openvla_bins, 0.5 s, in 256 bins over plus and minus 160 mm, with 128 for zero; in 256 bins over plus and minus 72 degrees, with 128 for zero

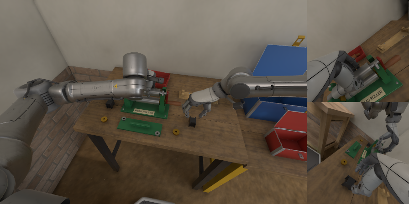R 187 58 620, 0 68 74, -98 -13 12, 41, tips 14 22 134, 25 79 136, 6 80 136, -11 43 72. L -17 -50 652, 0 67 74, -24 72 -65, 28, tips 15 -29 134, 24 -73 135, 7 -73 135, -11 -73 131. Base. Head 9 47. Camera 572, 0 -67 -74

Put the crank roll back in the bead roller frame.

128 128 128 128 128 128 102 128 128 128 128 128 128 128 128 128 128 128 128 128 134 135 128 128 129 31 128 128 129 128 128 128 128 128 128 128 128 128 128 128 128 128 128
